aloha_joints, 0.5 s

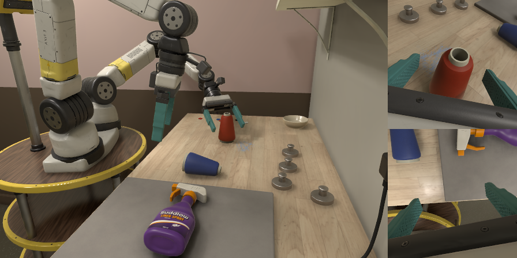R joints 26 6 4 108 -13 76 -12, 407 -350 184, -22 2 -98, -9 -100 0, 110. L joints 49 55 63 114 -1 18 -79, 620 -20 64, 26 -80 -54, -95 -31 0, 110. Camera 487 -1012 417, 0 94 -34, 100 -1 -4
[0.851, 0.964, 1.105, 1.986, -0.020, 0.318, -1.380, 1.00, 0.453, 0.100, 0.064, 1.880, -0.221, 1.321, -0.204, 1.00]

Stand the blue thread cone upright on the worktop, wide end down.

[0.914, 0.889, 1.135, 1.997, -0.006, 0.393, -1.361, 1.00, 0.327, 0.487, 0.093, 1.554, -0.192, 1.547, 0.058, 1.00]
